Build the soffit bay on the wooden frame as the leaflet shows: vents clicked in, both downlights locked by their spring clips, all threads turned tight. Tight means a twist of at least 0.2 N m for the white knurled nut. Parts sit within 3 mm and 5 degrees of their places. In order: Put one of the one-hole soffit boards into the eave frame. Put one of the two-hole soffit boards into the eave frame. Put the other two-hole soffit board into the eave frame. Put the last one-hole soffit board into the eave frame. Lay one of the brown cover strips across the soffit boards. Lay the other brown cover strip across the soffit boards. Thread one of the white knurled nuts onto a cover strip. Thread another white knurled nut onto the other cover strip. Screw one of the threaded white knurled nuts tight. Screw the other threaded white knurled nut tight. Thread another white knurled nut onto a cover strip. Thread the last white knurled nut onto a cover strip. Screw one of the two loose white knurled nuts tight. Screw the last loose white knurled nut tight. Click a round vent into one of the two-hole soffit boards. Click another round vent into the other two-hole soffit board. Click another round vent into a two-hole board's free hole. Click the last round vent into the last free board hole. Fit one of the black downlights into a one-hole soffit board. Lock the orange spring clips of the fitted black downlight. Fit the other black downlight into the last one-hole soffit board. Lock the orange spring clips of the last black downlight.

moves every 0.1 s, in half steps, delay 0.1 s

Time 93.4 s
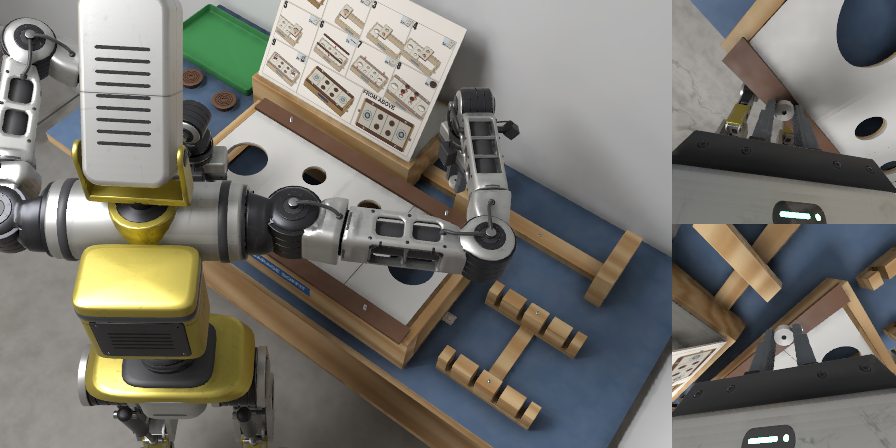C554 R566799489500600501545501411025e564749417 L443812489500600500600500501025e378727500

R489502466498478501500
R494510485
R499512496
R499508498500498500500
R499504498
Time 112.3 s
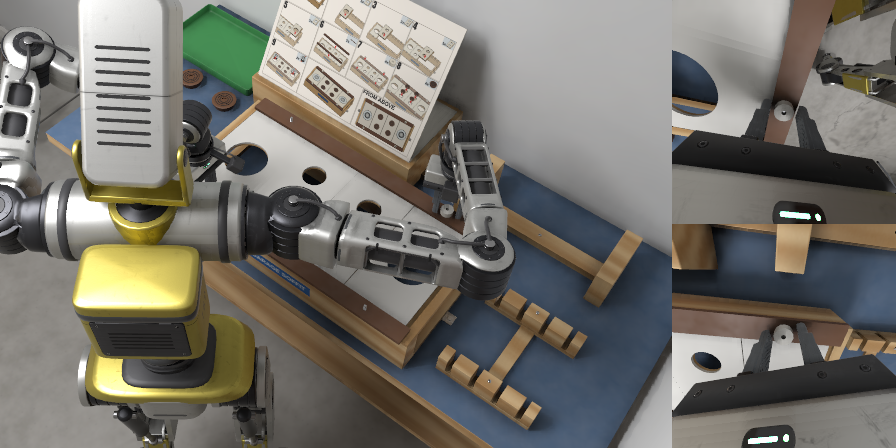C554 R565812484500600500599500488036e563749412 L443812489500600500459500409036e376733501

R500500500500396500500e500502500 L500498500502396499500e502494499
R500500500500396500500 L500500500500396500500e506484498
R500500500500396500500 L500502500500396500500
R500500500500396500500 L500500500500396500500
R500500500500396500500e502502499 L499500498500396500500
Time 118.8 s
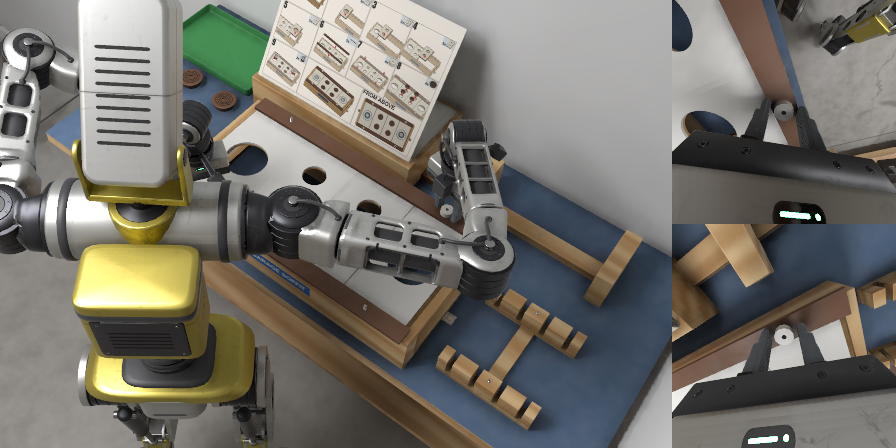C554 R565812484500600500576500435036e564750412 L443812489500600500415500448036e376734501

R500500500500396500500 L500500500500396500500
R500500500500396500500e499502498 L500500500502396499500e501484497
R500500500500396500500 L500500500502396499500
R500500500500396500500 L500498500500396500500
R500500500500396500500 L500500500500396500500
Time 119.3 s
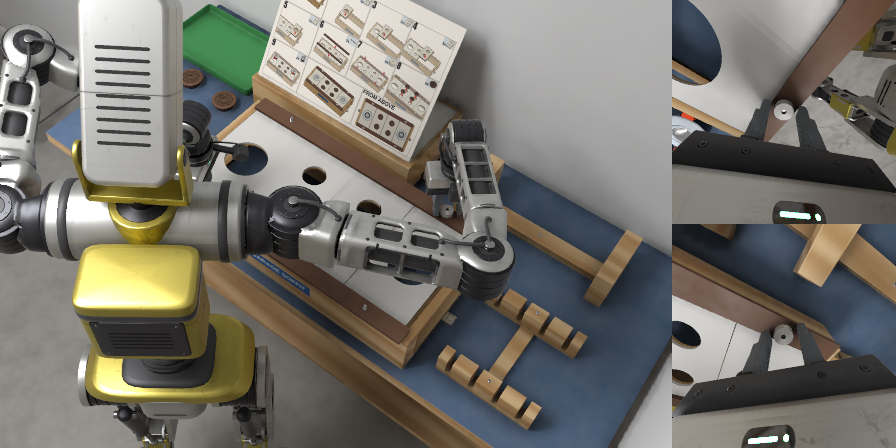C554 R565812484500600500597500526036e564749412 L443812489500600500495500400036e377731501

R500500500500396500500e501502497 L500500500500396500500
R500500500500398500500 L499500498500398500500e505486496
R500500500500398500500 L500500500500398500500
R500500500500396500500e502500499 L500500500500396500500
R500500500500396500500 L500500500500396500500
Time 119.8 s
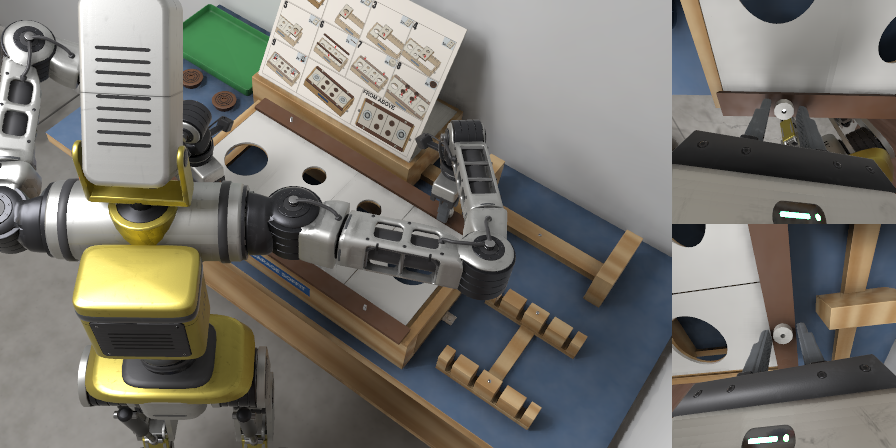C554 R565812484501600500534500594036e564749412 L443812489500600500579500439036e378728500

R500500500500396500500 L500500500500396500500
R500500500500396500500e500502500 L500500500500396500500e502492499
R500500500500396500500 L500500500500396500500e509478494
R500500500500400500500 L500500500500402500500
R501502497498424501500 L500500500500424500500
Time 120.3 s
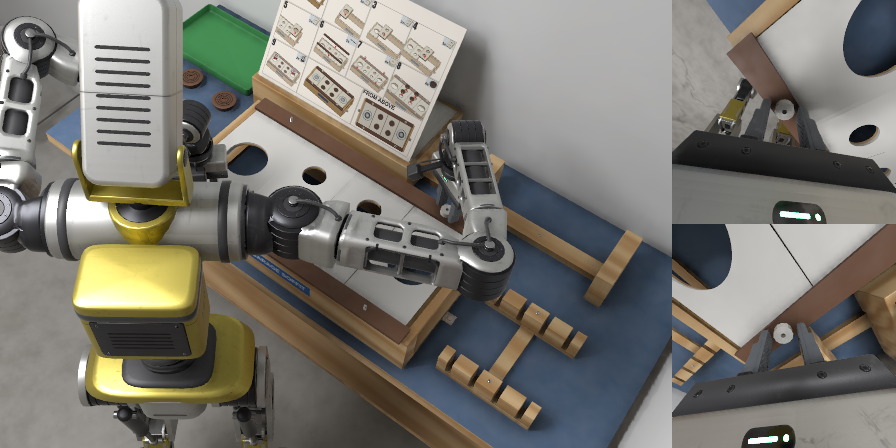C554 R565811484500600501441500581036e563749412 L443812489500600500595500531036e379724498

R500500500498454501464 L500500500500454500464
R499500503500492500500 L500502500500492500500
R500502500500528500500 L500502500500528500500
R500502500500566500500e501504497 L500502500501564502500
R500502500500592500500 L500502500501592502500
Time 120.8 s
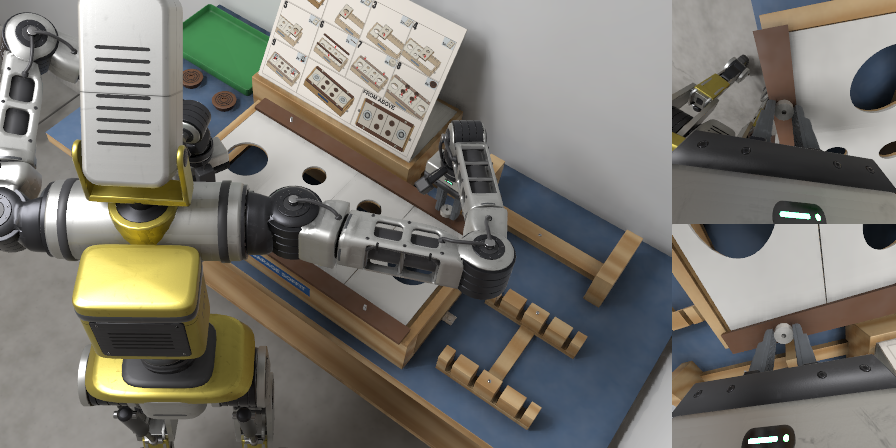C554 R565812484500600500431500573025e564749412 L443812489500600500590500543024e379724499

R500502500500604500500 L500502500500606500500
R500502500500608500500e502502499 L500502500500610500500
R500502500500608500500 L500502500500608500500
R500502500500606500500 L500502500498608501500
R501502502500606500500e500504500 L500502500498608501500e495508504
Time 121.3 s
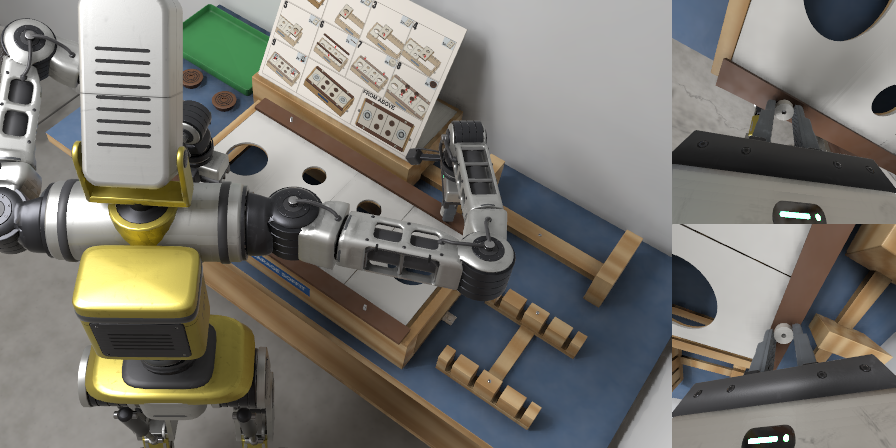C554 R565812484500600500521500598025e563749412 L443812489500600500586500449024e377729500

R501502502500608500500 L500502500500606500500
R501502502500608500500 L500502500500606500500
R501502502500606500500 L500502500500608500500
R501502502500606500500e499504503 L500502500500608500500
R501502502500608500500 L500502500500606500500
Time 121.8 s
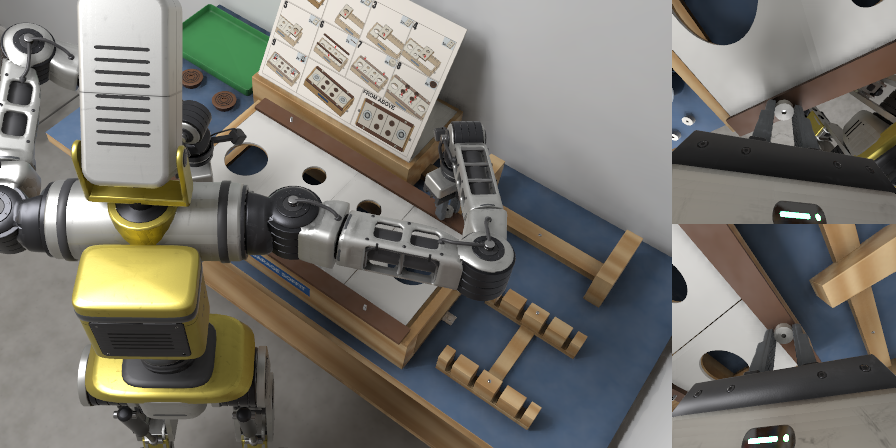C554 R564812484500600500594500535025e563749412 L443812489500600500504500400024e376732501

R501502504500608500500 L499502498500606500500
R501502504500608500500e501504502 L499502498500608500500e501504502
R501502504500608500500 L499502498500608500500
R503502503502608499500 L499502498500608500500
R503502503502608499500 L499502498500608500500
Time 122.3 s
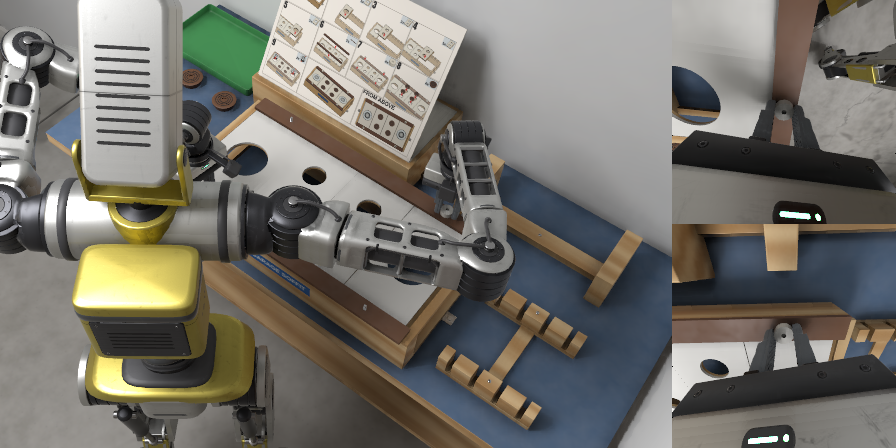C554 R564812484500600500580500440025e564749412 L443812489500600500419500442025e375734501

R502502499500608500500e499502498 L499502498498610501500
R500500500500606500500 L499500498499610503500
R500500500500608500500e499506503 L500500500500608500500
R498500501500610500500 L500500500500608500500
R498500501500610500500 L500500500500608500500e498502501
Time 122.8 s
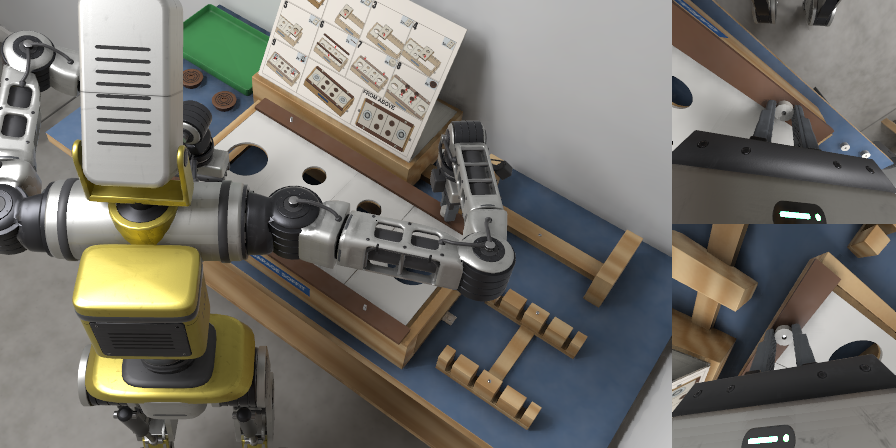C554 R565812484500600500495500400025e564750412 L443812489500600500407500537025e375737502

R501500502500610500500 L501500502500610500500
R501500502501606502500 L500500500500606500500
R501500502500580500500e498504501 L500500500500580500500
R501500502500552500500 L502500499500552500500
R503500501500528500500 L502500499500526500500
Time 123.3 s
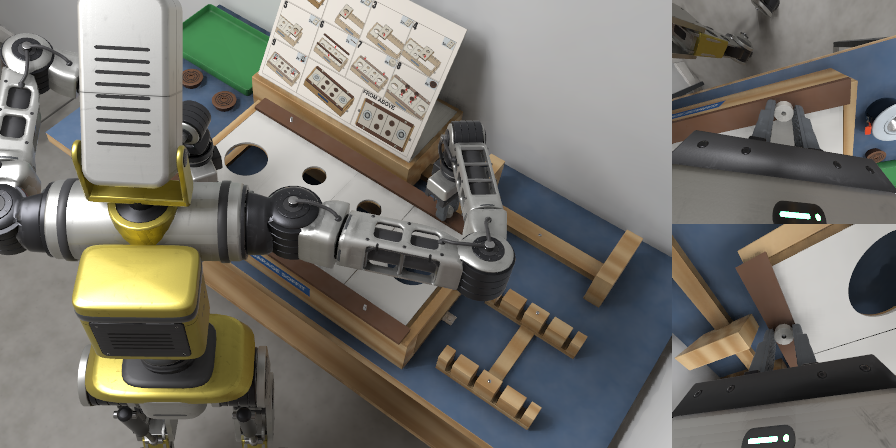C554 R564812484500600500421500438025e564750412 L443812489500600500466500594025e375738502

L502500499500510500500
hold
hold
R503500501502538499500
R503500501502570499500
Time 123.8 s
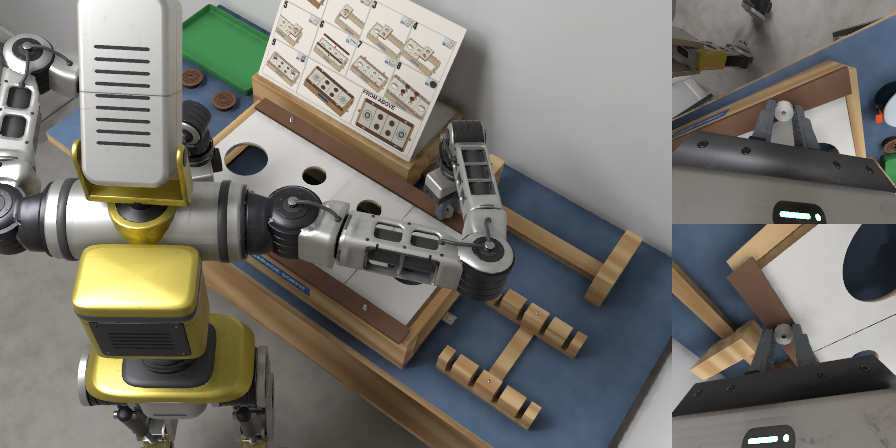C554 R564812484500600500415500447025e563750412 L443812489500600500473500596025e375738502

R503500501500554500500
hold
hold
hold
R503500501502500499521 L502500499500502500520
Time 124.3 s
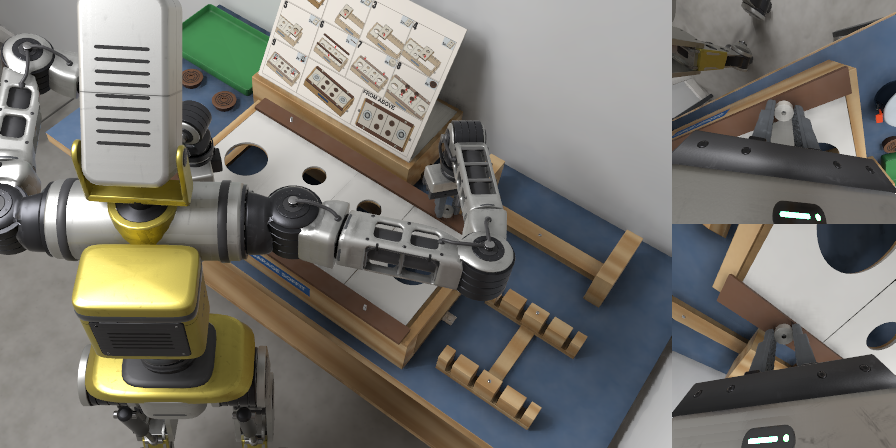C554 R564812484500600500403500475024e564749412 L443812489500600500473500596025e375738502

R503498501 L502498499
hold
R500494500 L498494501
R497478499 L498478501
R496462500498498501500e499508498 L495462504500498500500
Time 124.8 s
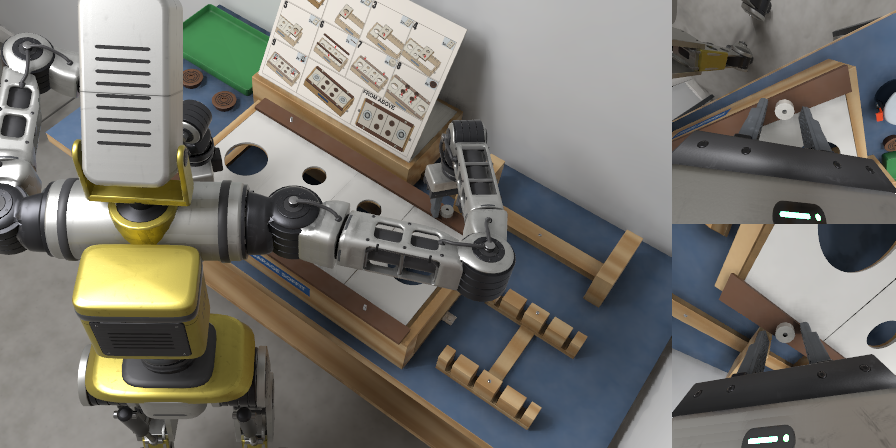C554 R565810484500600501403500475045e563749412 L443810489500600500474500597045e374737502

R483456507498492501500 L481460516500490500500
R463458516500486500500 L460468531500480500500
R439470526500476500500 L441484547500470500500
R423482534500468500500 L429500556500464500500e427496483
R416488537500466500500 L424512560500462500500e426502480
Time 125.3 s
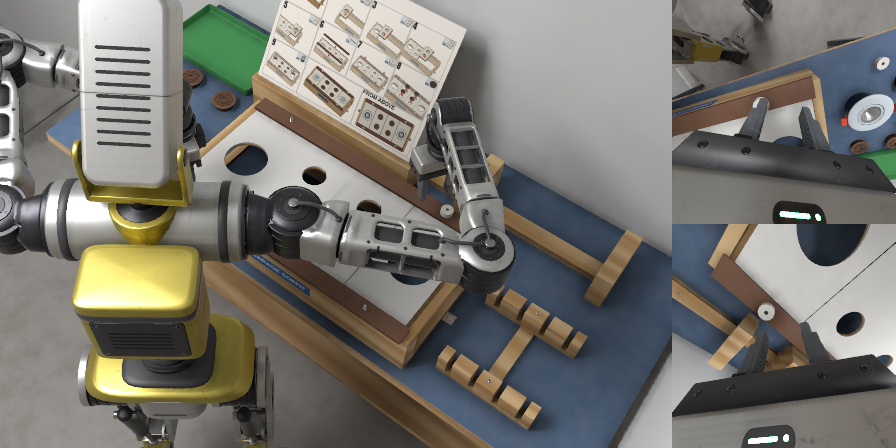C554 R553800489500600500409500459045e565750418 L431803498500600500454500589045e361733499

R416490537500466500500 L424516560500462500500e431506478
R416490537500464500500 L426518557500462500500
R419490536500466500500 L426520557500464500500
R434492528500472500500 L427526556501464502500
R452494521500480500500 L429532556501462502500
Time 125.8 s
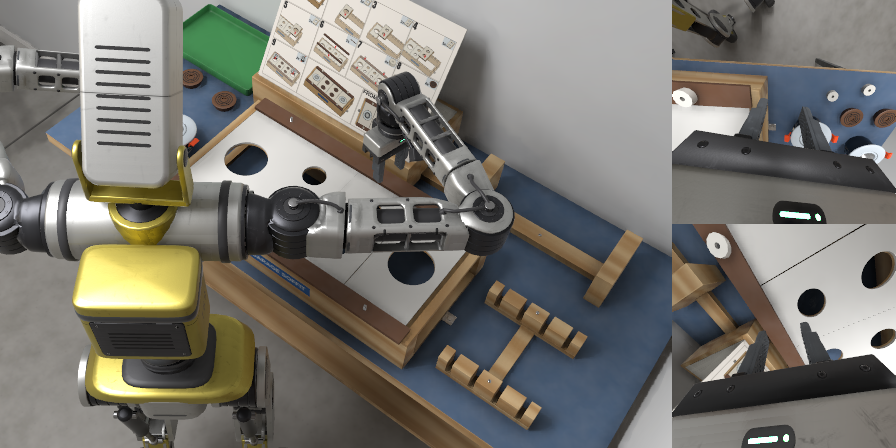C554 R531798499501600500426501433045e565748435 L411809514500600500426500568045e344737492

R475496512 L431534555500462500500
L429536556500462500500
R500500500 L431538555501462502500
L430538553501462502500
L430538553502462499500e483516489
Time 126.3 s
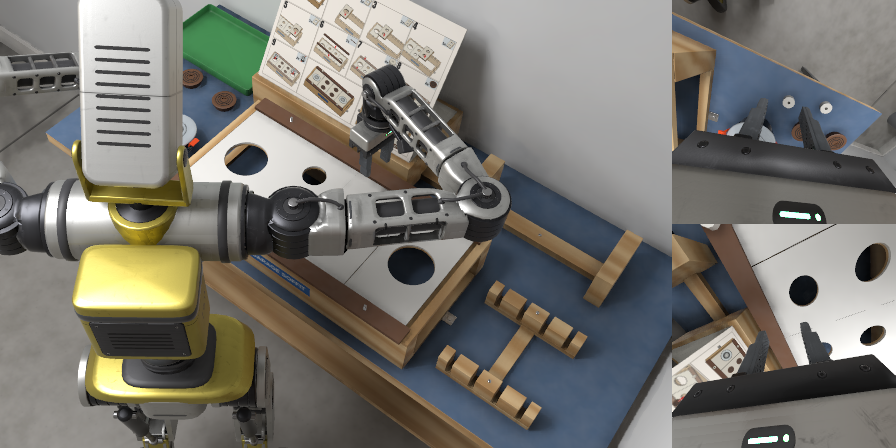C554 R528797500500600500428500430045e565748438 L392819529500600500407500537045e336743488

L431538555502464499500
L434540551500466500500
L445542545500470500500
L464536529501480502500
L485528512
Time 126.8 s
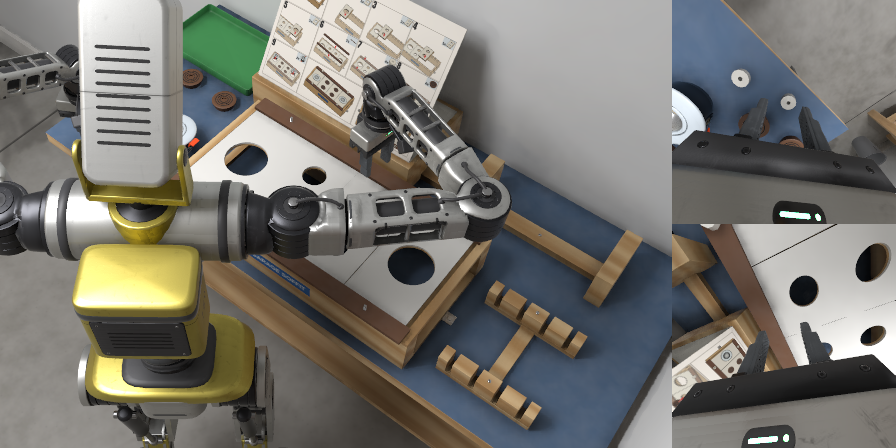C554 R528797500500600500428500430045e565748438 L376829541500600499400500509045e335749488

L497520503502498499500
L500510500
L500504500
L500502500
hold
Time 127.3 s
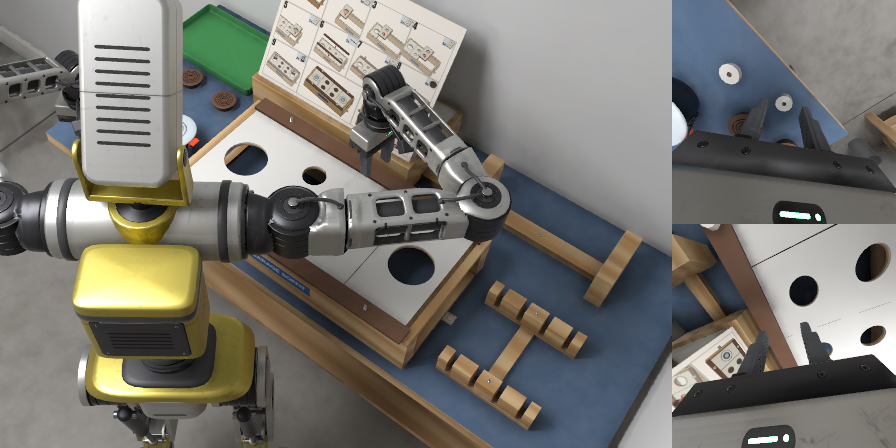C554 R528797500500600500428500430045e565748438 L376832541500600500400500508045e335750488

hold
hold
L500514500
L501526502
L501530502
L500526500
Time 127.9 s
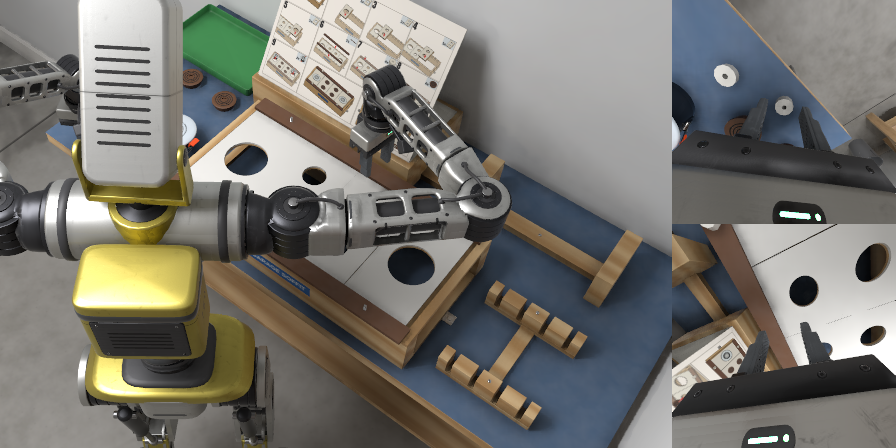C554 R528797500500600500428500430045e565748438 L376837541500600500400500508045e336752488

L500518500
L500508500500500500465
L500500500
hold
hold
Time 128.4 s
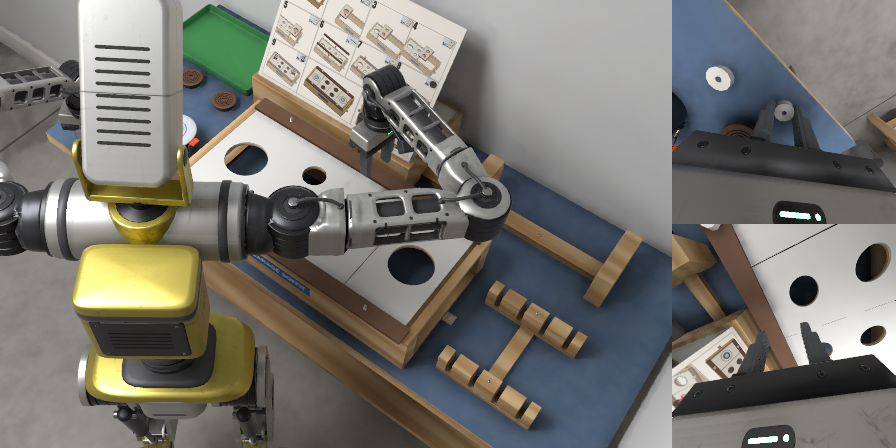C554 R528797500500600500428500430045e565748438 L376839541500600500400500509025e337754489

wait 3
L500478500
L504454499
L525438488500496500500
L551436476500494500500e506462504
L573440467500492500500e518464512
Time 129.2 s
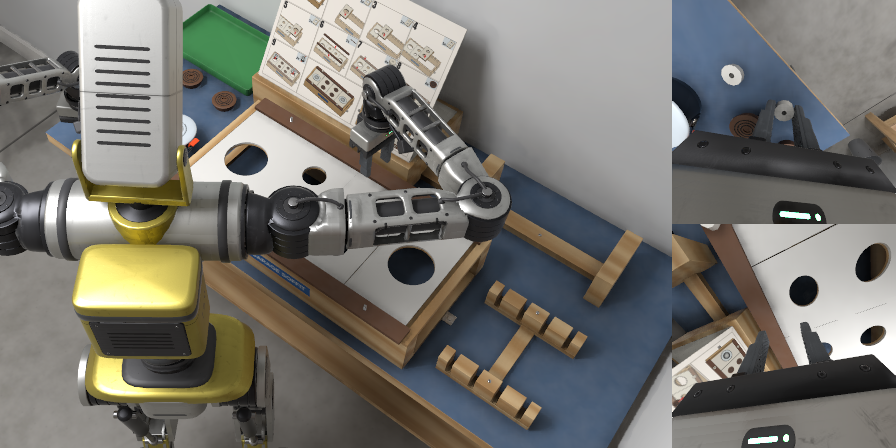C554 R528797500500600500428500430045e565748438 L380829540500600500400500507025e336747488

L585448460498490501500e525468516
L590452456498490501500
L592452455500490500500
L593454457500490500500
L595456457500490500500
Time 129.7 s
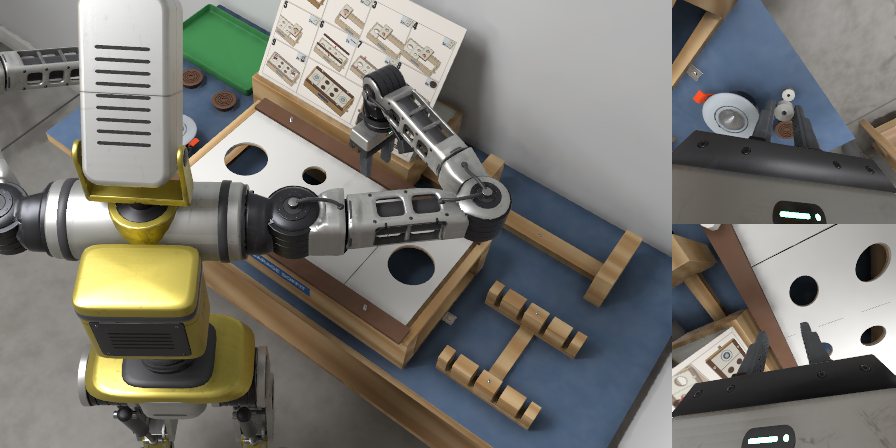C554 R528797500500600500428500430045e565748438 L403815529500600501400500498025e345739493

L597460456499490498500
L597466456499490498500e564474522
L598474453500490500500
L600482453500490500500
L602488454499490498500
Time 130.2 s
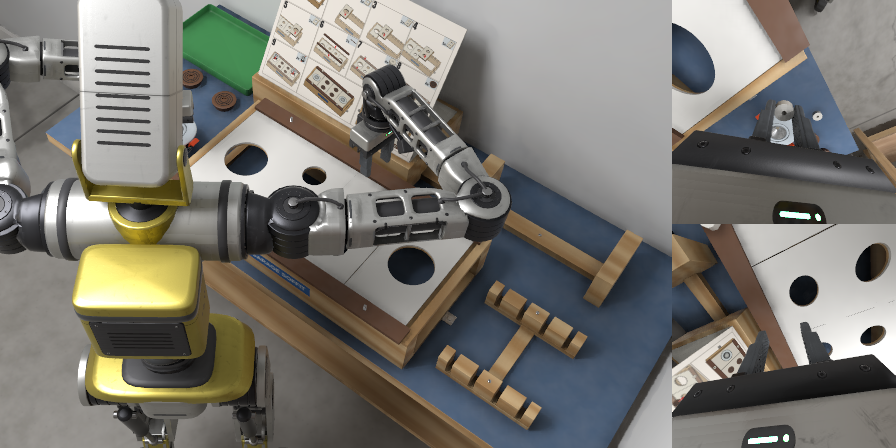C554 R528797500500600500428501430045e565748438 L429806516499600501401500488025e364734499

L602490454499490498500
L601490452500490500500
L601488452500490500500
L600488454500490500500
L597490456499490498500e591494486
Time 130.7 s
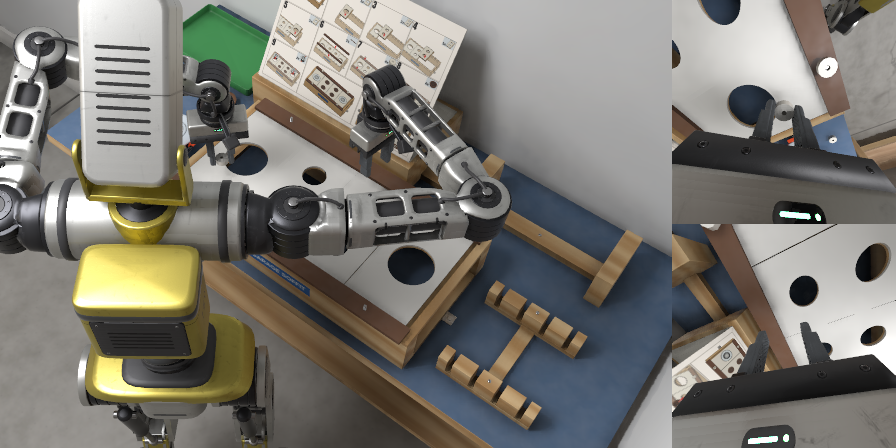C554 R528797500500600500428501430045e565748438 L457803503499600500402499479025e389733501

L580492462501494497500
L556496474502496499500
L529498486
L509498496499498498500
hold
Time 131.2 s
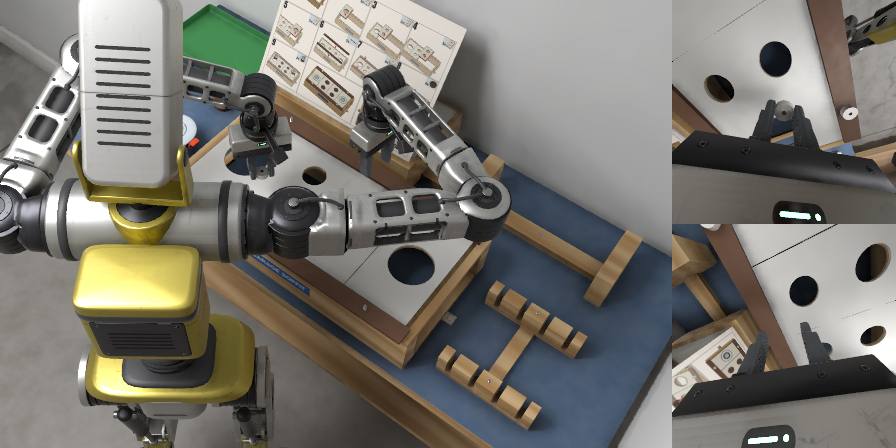C554 R528797500500600500428500430045e565748438 L473801496499600500403500474025e402733498

hold
B500500499
B500500495
B500500487
B500500477
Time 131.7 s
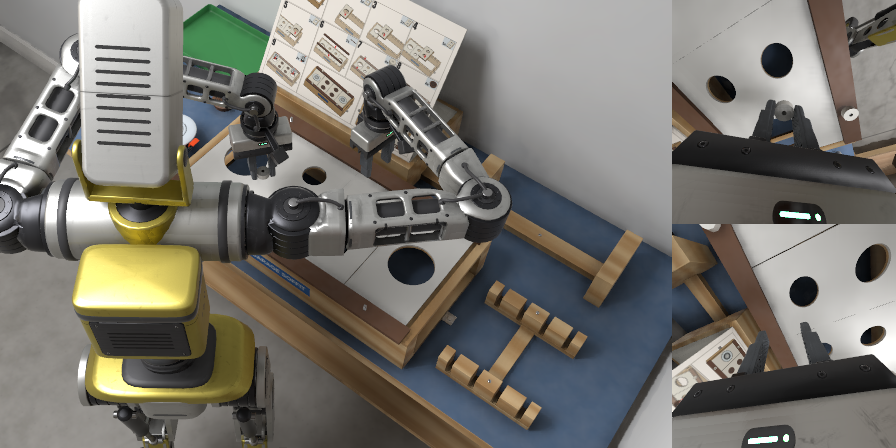C554 R529797499500600500427500431045e566748436 L473801496500600500403500474025e403733498

B500500467
R501500497 L502500499 B500500458
B500500449
B500500442
R502500499 B500500436
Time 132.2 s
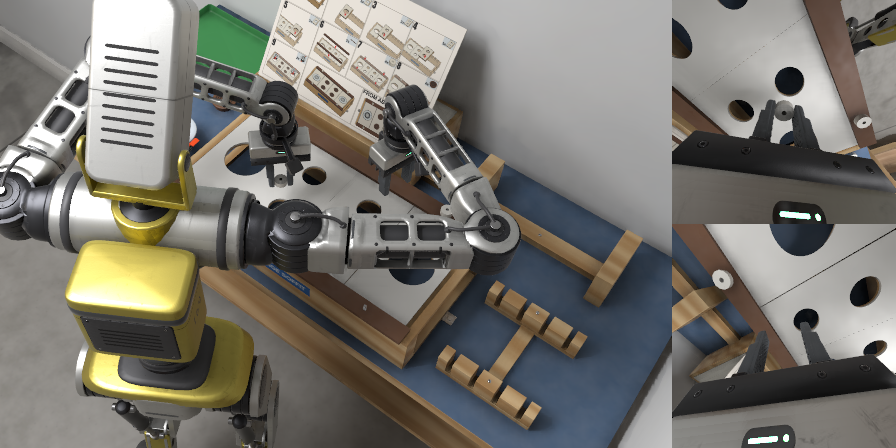C554 R540797484500600500418500443045e567748414 L485801489500600500401500489025e417733502

B500500431
L500500500500502500500 B500500426
B500500422
L501500497 B500500420
B500500419
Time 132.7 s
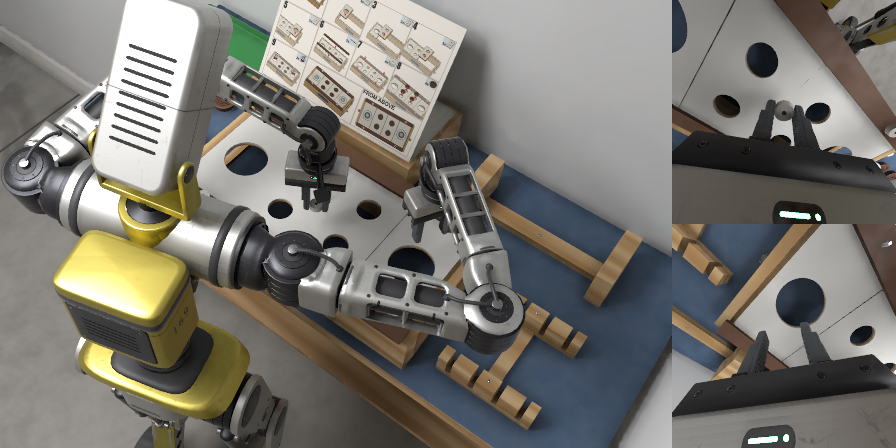C554 R555797453500600500405500467045e561748377 L503801473500600500402500518025e442733504

B500500419
B500500421
B500500424
B500500428
B500500432
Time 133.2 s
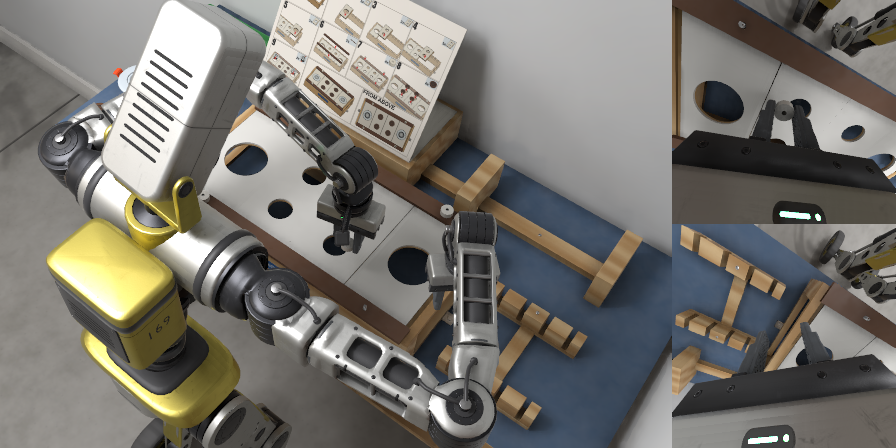C554 R560797416500600500400500497045e544748343 L517801450500600500411500546025e467733498

B500500438
B500500445
L499500503 B500500453
B500500462
B500500471
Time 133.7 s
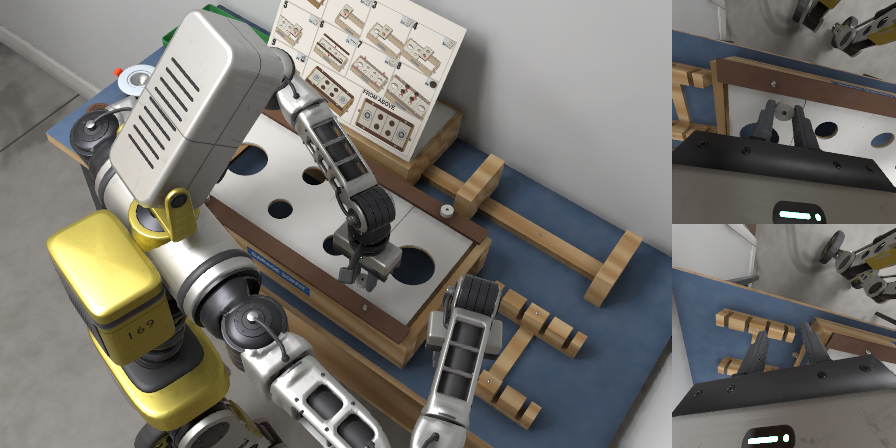C554 R557797390500600500402500518045e528748323 L522801433500600500423500564025e483733491

R501500502 B500500480
L501500502500498500500 B500500490
R499500503
R499500503
hold
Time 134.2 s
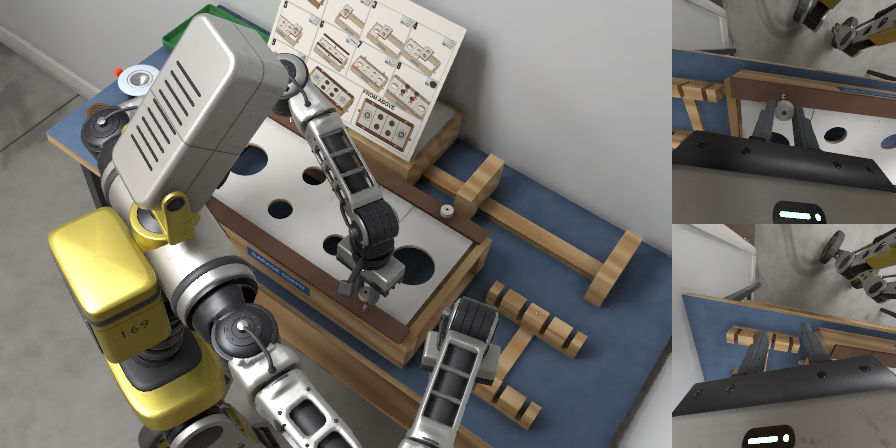C554 R556797384500600500403500523045e524748320 L523801429500600500425500567025e485733489

hold
hold
hold
L502500499
hold
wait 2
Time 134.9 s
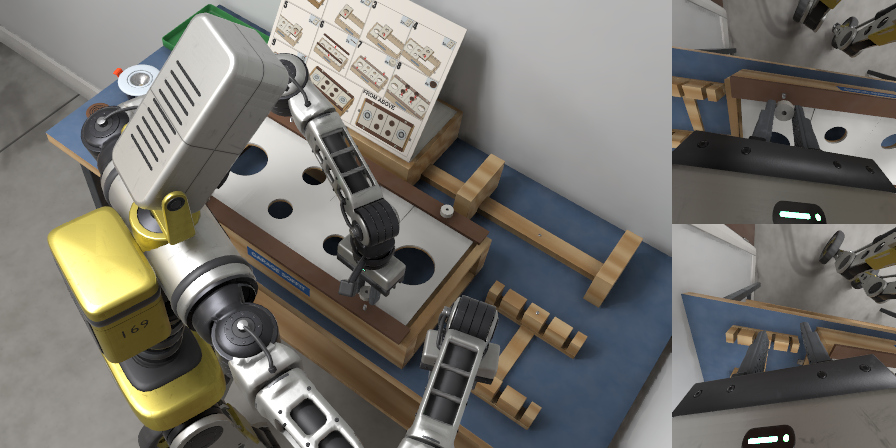C554 R556797384500600500403500522045e524748320 L523801429500600500425500567025e485733489

L501516497
L501532497
L502538499
L501534502
L500526500
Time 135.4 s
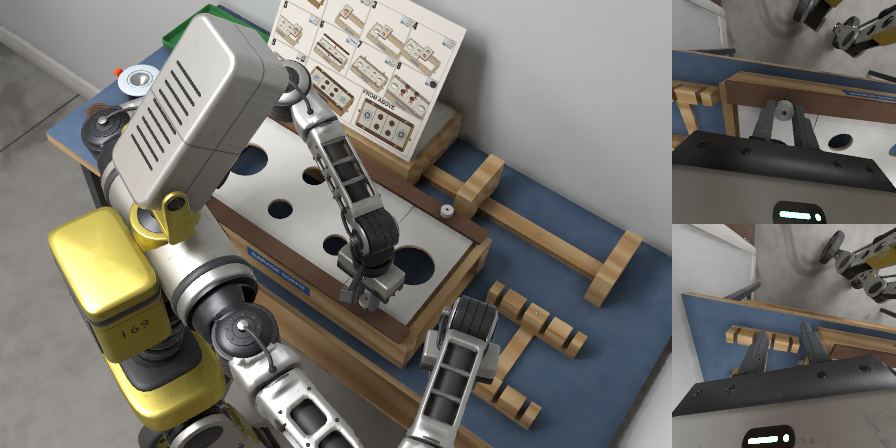C554 R556797384500600500403500522045e524748320 L523808429500600500425500567025e486736488

L500518500
L500508500
hold
hold
L499504498
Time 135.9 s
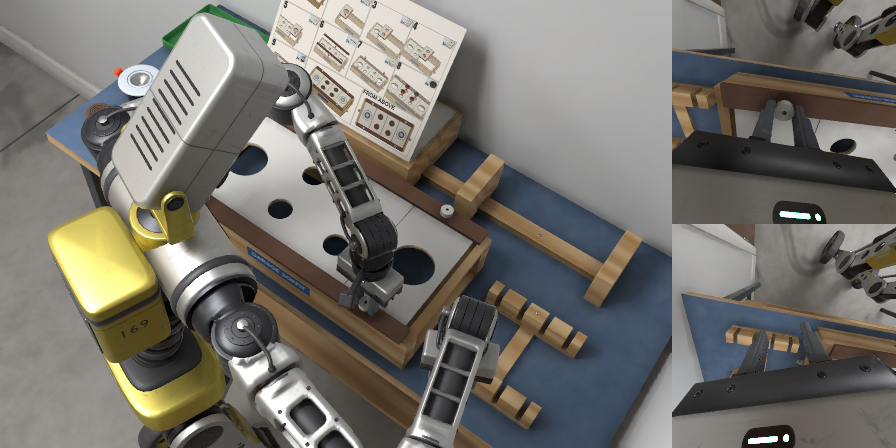C554 R556797384500600500403500522045e524748320 L523810429500600500425500567025e487738488

L499498496
L500496496
L502498495
L503498497
L504498499
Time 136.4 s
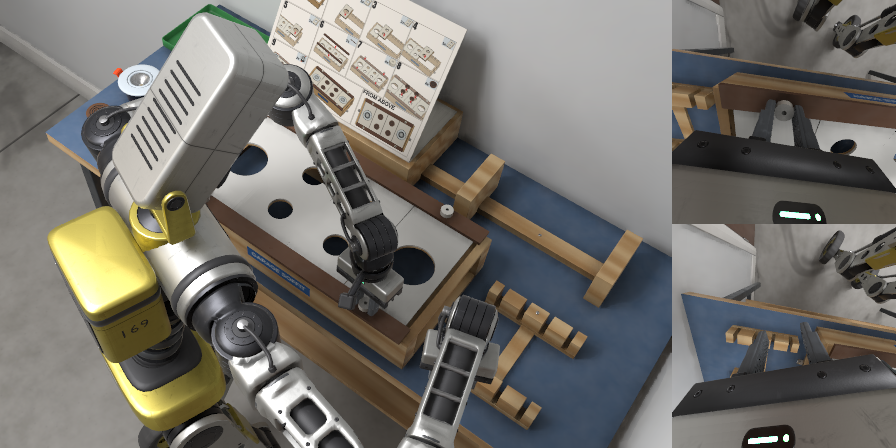C554 R556797384500600500403501522045e524748320 L523810429500600501425499567025e487738488

L504498500
L503498501
L501498502
hold
L498500501
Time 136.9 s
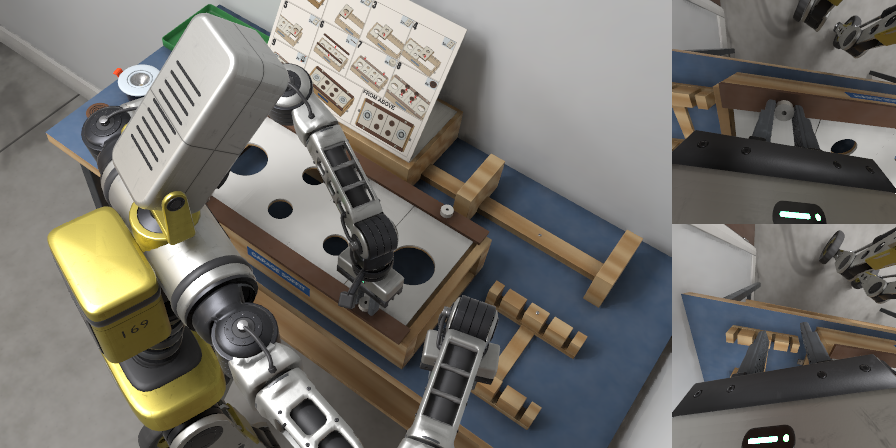C554 R556797384500600500403500522045e524748320 L523810429500600500425500567025e487738488

L497500497
hold
L500500496
L501500497
L502502499
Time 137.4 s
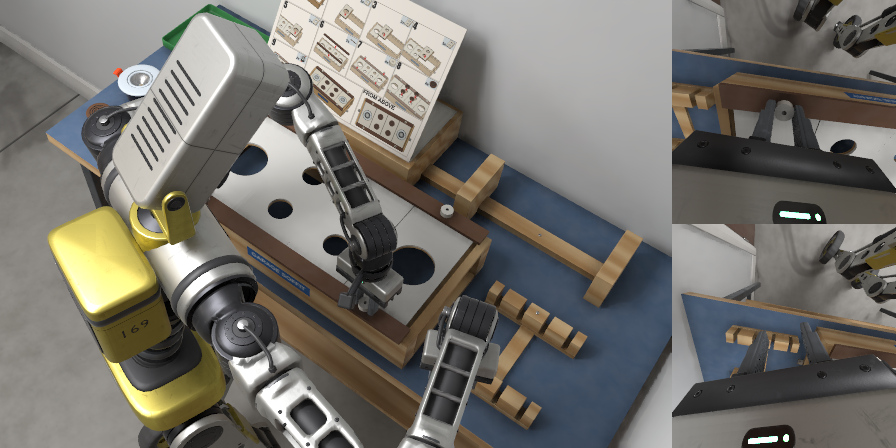C554 R556797384500600500403500522045e524748320 L523810429500600500425500567025e487737488

hold
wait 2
L500504500
L499506498500500500520
hold
R499500503500498500500 L500500500
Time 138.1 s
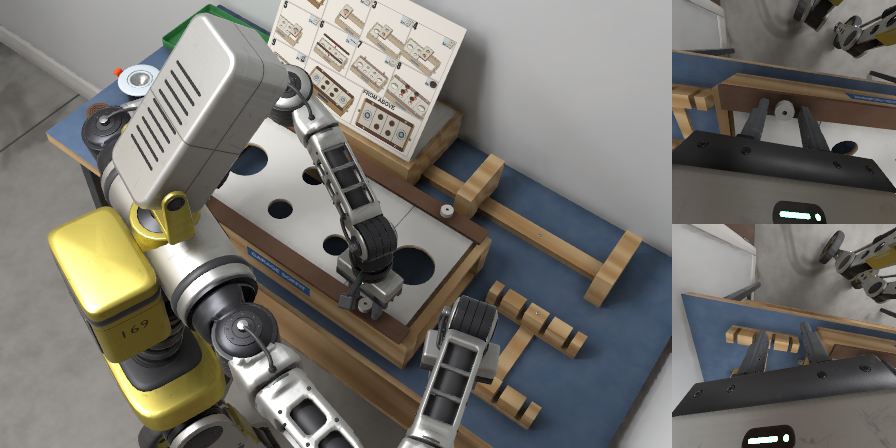C554 R556797384500600500403500522045e524748320 L523811428500600500425500567045e487738488

R489502515500490500500
R477502530500480500500 L501494502
R467504543500472500500 L500478500
R464504551500466500500 L497462503500498500500
R461504554500464500500 L483460524500490500500
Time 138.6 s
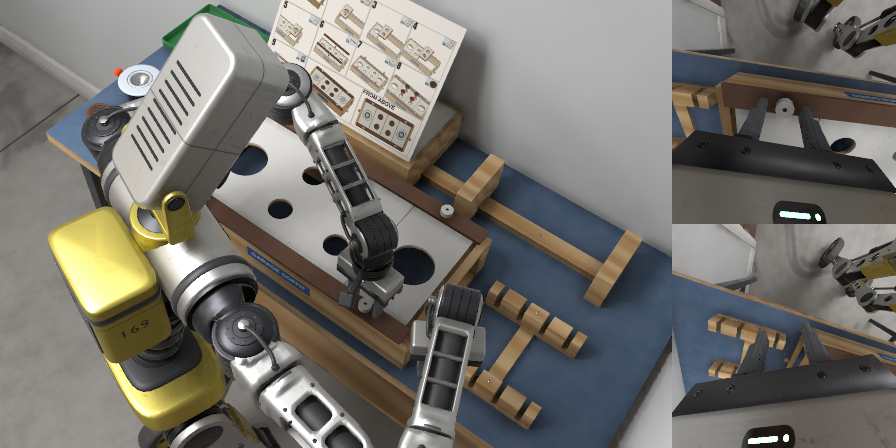C554 R550798393501600500400501502045e529748324 L523807429500600500425500566045e486736489

R460504552500464500500 L467470547500480500500
R460506552501464502500 L452484568500470500500
R460506552501464502500 L442496583500464500500
R461504554500466500500 L438502589500462500500
R463504553500466500500e536494553 L436504589501462502500e441480581
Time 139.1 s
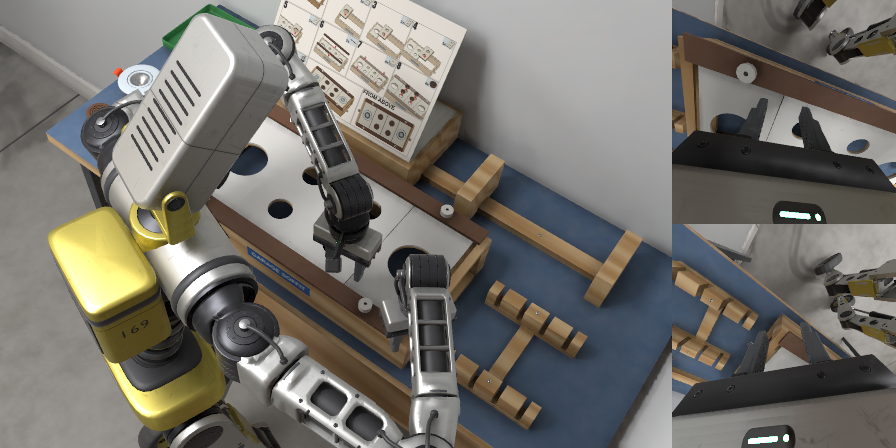C554 R539799407500600500405500469045e539748335 L510803447501600500410501543045e476729508

R462504551500464500500 L436504589501462502500e434480577
R462504551500464500500 L435504587500462500500e427486576
R460506552501464502500 L435504587500460500500e419492573
R461506554501464502500 L436506589501460502500e414496566
R462508551500466500500 L438504589501462502500e404500563
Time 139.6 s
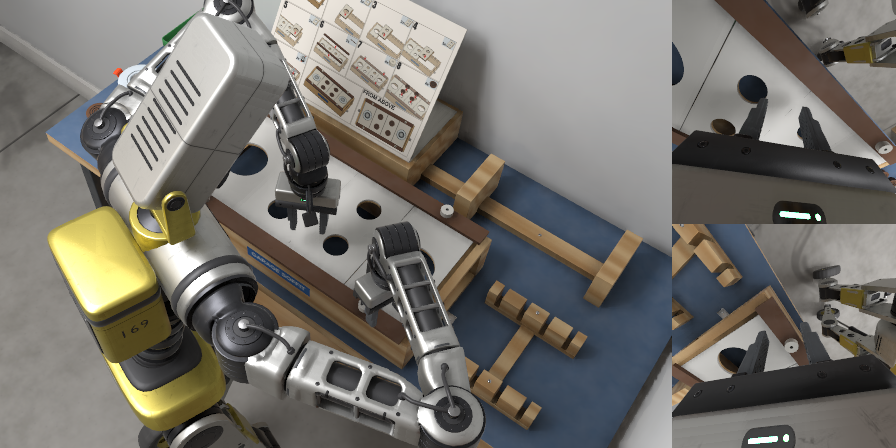C554 R528801421500600500421500439045e547747352 L493804471501600500400501508045e455726529

R465512548500470500500 L437504587501462502500e398504557
R477516530501480502500 L437504587501462502500e390508549
R490516513503490501500 L438504589501462502500e383514541
R497512503502496499500 L437502587500462500500e375520532
R498508501 L438504589500462500500
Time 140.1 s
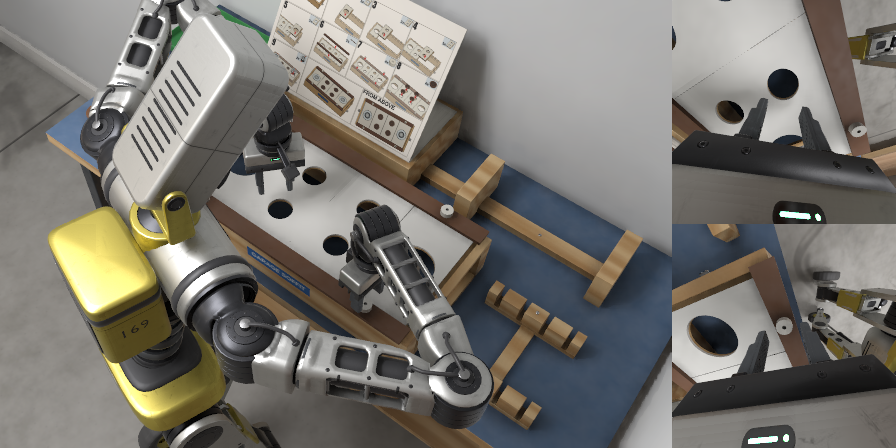C554 R523804428500600500432500427045e550749361 L476805495500600499404500472045e424729541

R498504501 L438504589501462502500
R500502500 L435504587503462501500
R500502500 L433504582503462501500
L428504573501462502500
L418504560501462502500
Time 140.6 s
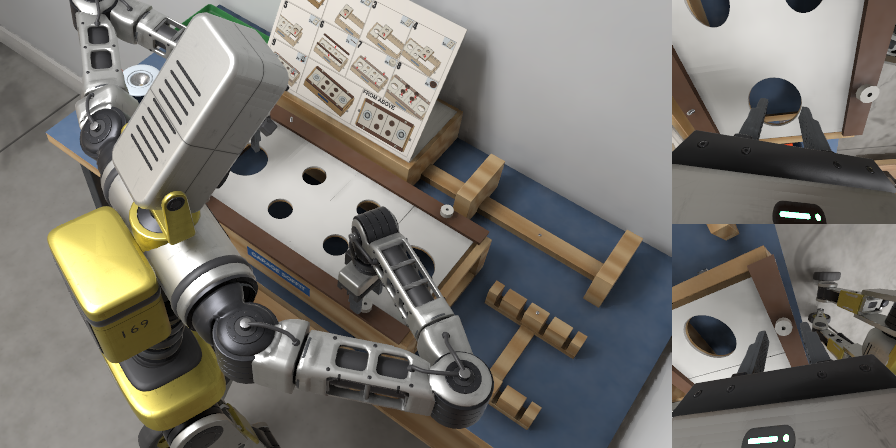C554 R523805429500600500432500427045e550749362 L458806517501600499420500440045e389742539

L409504546503462501500
L400504535503462501500
L397504527501462502500
L395510524501462502500
L397518521501462502500e420538394
